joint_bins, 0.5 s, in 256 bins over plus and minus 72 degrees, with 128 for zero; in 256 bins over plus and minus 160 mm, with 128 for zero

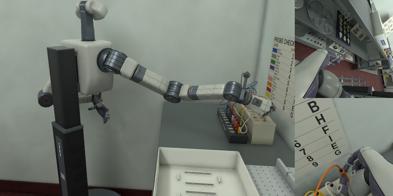R joints 55 25 75 70 -4 -61 16, 528 -795 166, 81 4 -58, 3 -100 -2, 2, tips 17 34 106, 19 57 108, 7 45 63, -10 43 56, -22 42 50. L joints -35 16 -11 125 79 -93 18, 98 27 14, -83 -56 -3, -51 73 46, 96, tips 15 12 123, 21 -106 124, 4 -106 125, -13 -107 122, -28 -104 102. Torso joints 769. Base. Camera -656 -1246 591, 64 70 -31, 74 -67 1

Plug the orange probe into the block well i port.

125 128 129 123 127 133 128 0 130 130 126 129 125 125 128 128 128 128 128 128 128 128 129 128 128 128 128 128 128 128 255 128 128 128 128 128 128 128 128 128 128 128 128 128 128 128 128 128 128 128
